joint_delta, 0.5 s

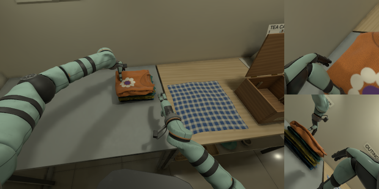R joints 15 17 -42 112 -18 -54 66, 473 -27 80, 61 17 -78, 75 21 63, 81, tips 13 -11 103, 18 89 104, 3 90 105. L joints 68 42 -64 60 74 -57 62, 668 216 78, -4 -14 -99, -99 -9 5, 81, tips 13 11 103, 18 -89 104, 3 -89 105. Torso joints 275. Base. Head 8 46. Camera 120 12 596, 62 10 -78, 14 -99 -1

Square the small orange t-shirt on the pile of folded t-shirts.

Rt500500500i500500500m500500500 L497506496519483495525497t500492502i500502501m500502500 B500500500 E500500
